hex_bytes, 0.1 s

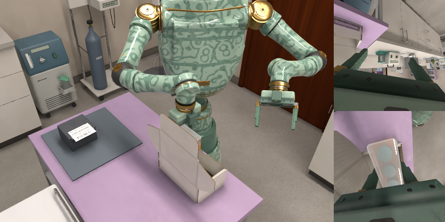R 56 754 811, -1 100 -1, 78 1 63, 55. L 374 707 805, -18 62 -76, 90 -21 -39, 110. Base. Camera 911, 0 62 78, 100 1 0

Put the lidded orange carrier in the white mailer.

77E7DE8198008008009A17EC8198278C480688219A800800800
